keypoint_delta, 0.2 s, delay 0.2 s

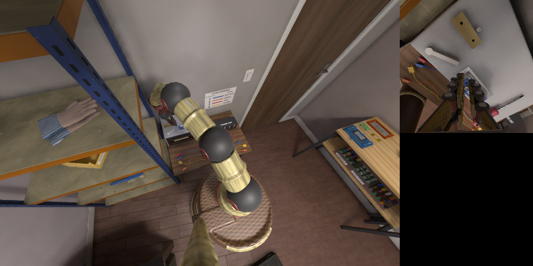R -204 916 596, 29 96 0, 27 -8 96, 7. Base. Camera 1002, 0 88 48, 100 0 0

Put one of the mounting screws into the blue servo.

R503526498509497504504498496 B500500500
